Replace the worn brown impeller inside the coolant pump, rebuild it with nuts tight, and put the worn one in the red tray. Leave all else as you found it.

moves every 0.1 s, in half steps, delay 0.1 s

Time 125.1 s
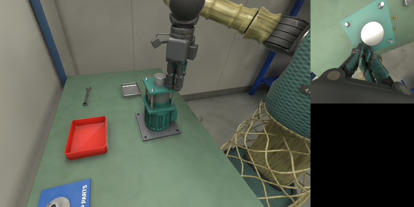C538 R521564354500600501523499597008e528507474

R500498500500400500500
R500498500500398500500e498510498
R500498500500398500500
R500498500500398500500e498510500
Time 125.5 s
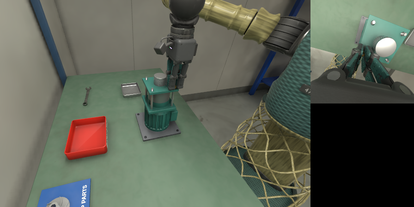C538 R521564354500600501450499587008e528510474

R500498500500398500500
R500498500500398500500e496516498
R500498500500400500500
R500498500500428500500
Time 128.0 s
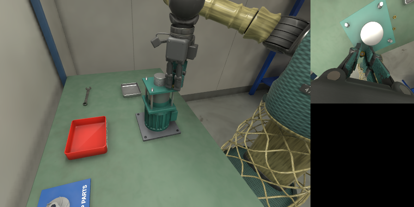C538 R520564354500600501560500580016e529505474

R502498500500602500500
R500498498500600500500e502490498
R500498498500600500500
R500500500502602500500e502488498
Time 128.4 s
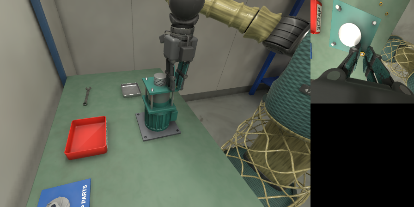C538 R521563354500600500598500518016e530502474

R502500500502602500500
R502500500500602500500e504488500
R500498500500604502500
R500498500500606500500e504488498
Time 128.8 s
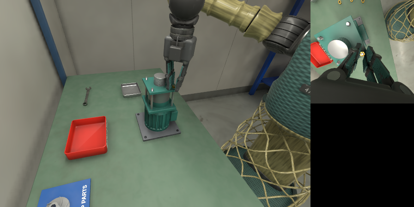C538 R521563354500600501583500444016e531499474

R500500498500606500500
R500500500500606500500e506484499
R502498500500606500500e504488498
R502498500500606500500
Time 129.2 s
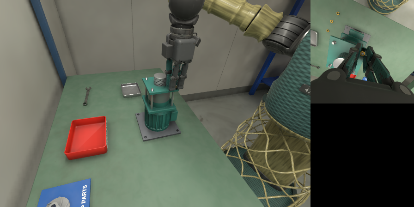C538 R520563354500600501519500402016e532496473

R500500498500606500500e506482498
R500500498500606500500e504486496
R502498500500582500500
R502498500500542500500
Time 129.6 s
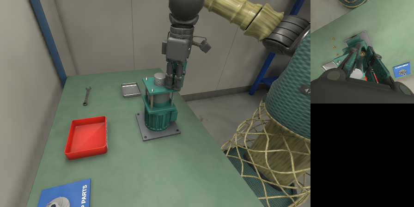C538 R520563354500600500445500416016e533493473

hold
hold
R500500500
R500500500500500500484
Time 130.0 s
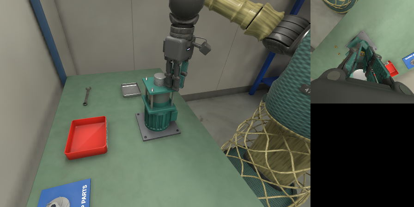C538 R520563354500600500437500423016e533492473

hold
hold
hold
R500500500502476500500
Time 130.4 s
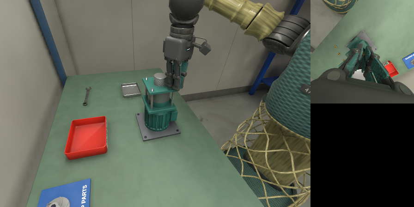C538 R521563354500600500437500423008e533492473

R500500500502434500500e494514499
R500500500500404500500
R500500500498394500500e494522501
R500500500500394500500
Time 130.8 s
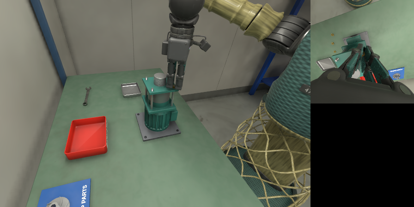C538 R521563354500600501493501400008e532495473

R500500500500394500500e494518502
R500500500500394500500
R500500500500394500500e496516502
R500500500500398500500
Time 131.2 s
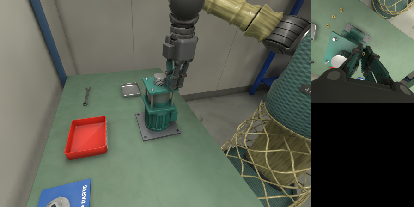C538 R521563354500600501566501425008e531499473

R500500500500398500500e496516504
R500500500500398500500
R500500500500400500500e496516504
R500500500500400500500
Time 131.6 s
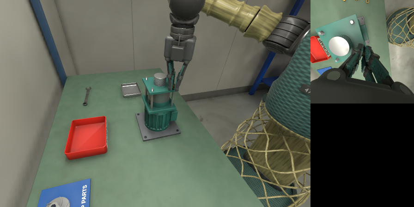C538 R521563354500600501600500491008e530502474

R500500500500398500500e496516500
R500500500500398500500
R500500500500398500500e496516500
R500500500500398500500
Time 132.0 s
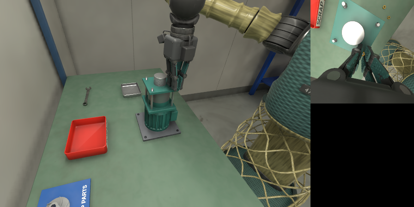C538 R521563354500600501578500562008e529505474

R500500500500400500500e496516500
R500500500500398500500
R500500500500398500500e498510498
R500500500500398500500e496516496
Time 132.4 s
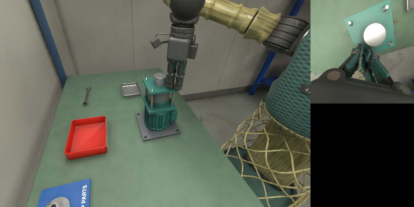C538 R521563354500600500514500599008e528507474

R500500500500398500500
R500500500500400500500
R500500500500400500500e498510498
R500500500500398500500
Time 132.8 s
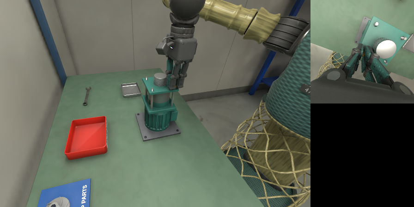C538 R521563354500600500443500582008e528510474

R500500500500398500500e496516496
R500500500502398500500
R500500500500412500500
R500500500500448500500e500504500
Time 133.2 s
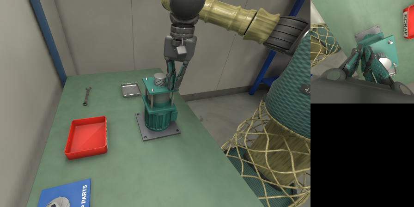C538 R521563354500600500403500523008e527512474

hold
hold
hold
R500500500500500500510
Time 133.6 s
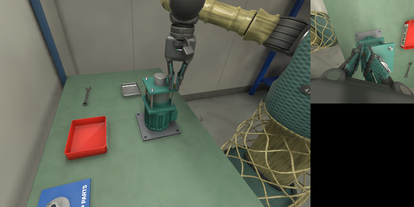C538 R521563354500600500401500516008e527512474

R500500500500500500508
hold
hold
R502498498500514500500
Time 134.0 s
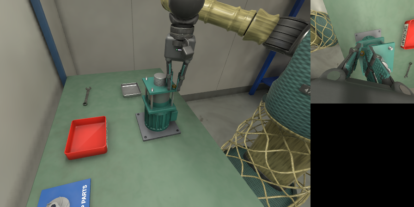C538 R521563354500600500401500516016e527512474

R502500500500550500500e500498496
R500500500500584500500
R500500500500600500500e502492500
R502498498500602500500
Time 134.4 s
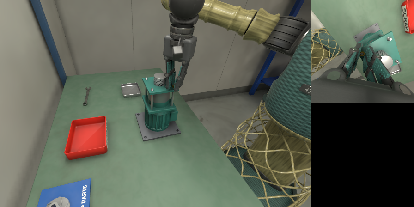C538 R520563354500600500423500564016e528511474

R502500498500602500500e502490498
R500500500502602500500
R500498500502600500500e502488500
R502498498500602502500
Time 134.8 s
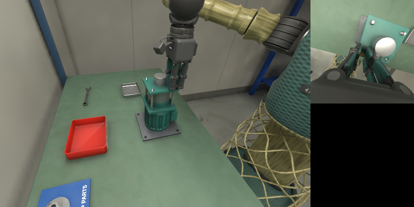C538 R520563354500600501487499599016e528508474

R502500500500602502500e502492498
R500498500500602500500
R500500500500602500500e502492498
R502500498500602500500
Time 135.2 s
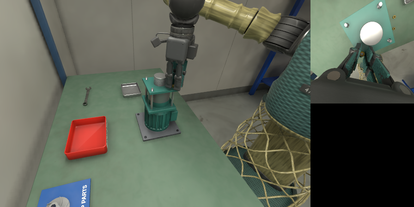C538 R520563354500600501560499580016e529506474

R502500498500600500500
R500498500500600502500e504486500
R500498500500602502500
R500500500500602500500e504488500
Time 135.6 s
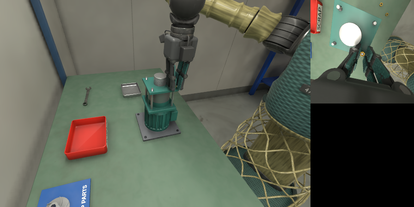C538 R520563354499600501598501517016e530503474

R502498500500602500500
R502500500500602500500e502492496
R500498498500604500500
R500500498500606500500e502490498
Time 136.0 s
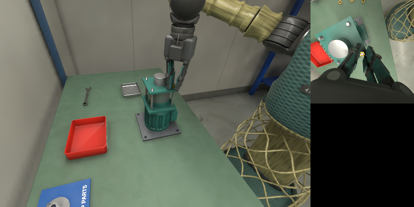C538 R521563354500600501583501445016e530500474

R500498500500606500500
R502500500500606500500e506482499
R502498500500606500500e506482499
R502500500500606500500e504488498
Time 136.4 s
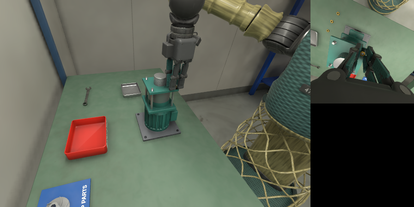C538 R521563354500600501519501402016e531496473

R500500498500606500500
R500500500500606500500e506482496
R500498500500600500500
R500498500500562500500e504490498
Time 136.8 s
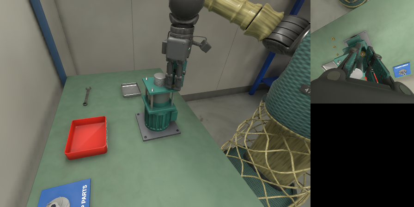C538 R520563354500600500445500417016e533493473

R502498498500522500500
hold
hold
R500500500500500500484
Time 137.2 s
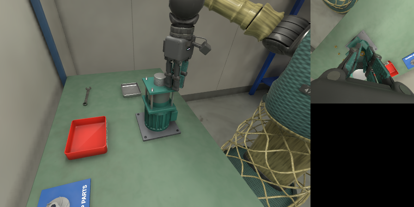C538 R521563354500600500437500422016e533492473

hold
hold
hold
R500500500500492502500
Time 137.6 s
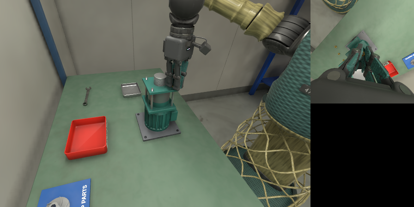C538 R521563354500600500437500423008e533492473

R500500500500456502500e498506500
R500500500502416500500e494514502
R500500500502398500500e492520501
R500500500500394500500
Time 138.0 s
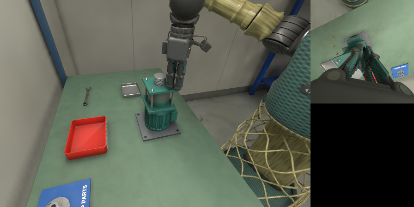C538 R521563354500600501483501401008e532495473

R500500500500394500500e494520502
R500500500500392500500
R500500500500394500500e496514500
R500500500500394500500e496514500
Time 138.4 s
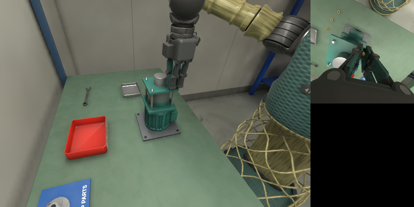C538 R521563354500600500559500419008e531498474

R500500500500394500500e496516500
R500500500500398500500e494520499
R500500500500398500500
R500500500500398500500e496514498
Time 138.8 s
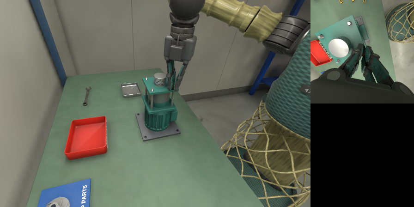C538 R521563354500600500599500484008e530502474

R500500500500398500500
R500500500500398500500e496516500
R500500500500398500500
R500500500500398500500e496514496
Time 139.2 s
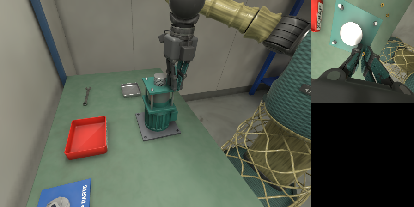C538 R521563354500600500583500556008e529505474

R500500500500400500500
R500500500500400500500e498510500
R500500500500398500500e496516498
R500500500500398500500
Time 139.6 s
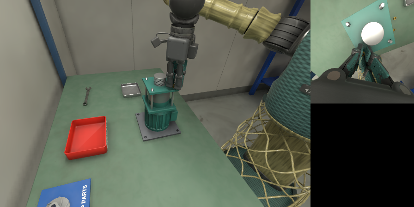C538 R521563354500600500522500598008e528508474

R500500500500398500500e498508498
R500500500500398500500e498510498
R500500500500398500500e496516496
R500500500500400500500
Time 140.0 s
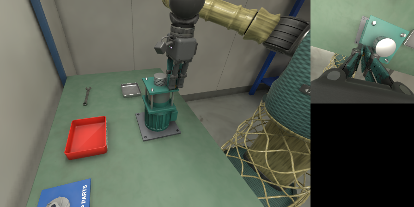C538 R521563354500600501449500586008e528510474

R500500500500398500500e498508498
R500498500500398500500e498510498
R500498500500400500500
R500500500500434500500
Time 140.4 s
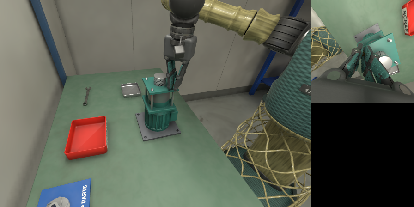C538 R521563354500600500404500527008e527512474

R500500500500474500500
Re498508498
hold
hold
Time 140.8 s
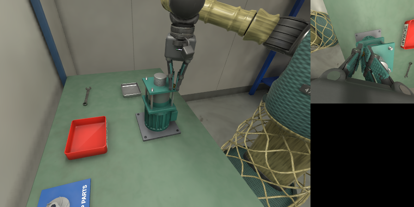C538 R521563354500600500401500516008e527513474

R500500500500500500510
R500500500500500500508
hold
hold
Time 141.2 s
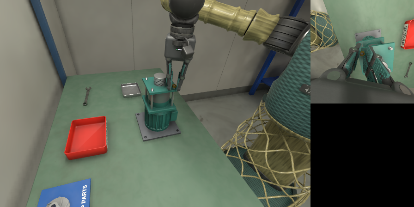C538 R520563354500600500401500516016e527513474

R502498498502502500500
R502498498502534500500
R502500500500574502500e502492500
R502500500500596502500
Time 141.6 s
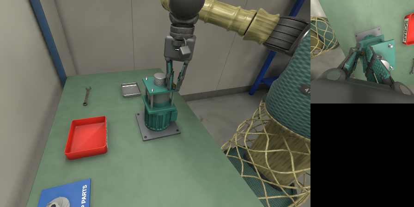C538 R521563354500600501409499541016e527512474

R500498500500602500500e502492502
R500498498500604500500
R502500498500604500500
R502500500500600502500e504486504
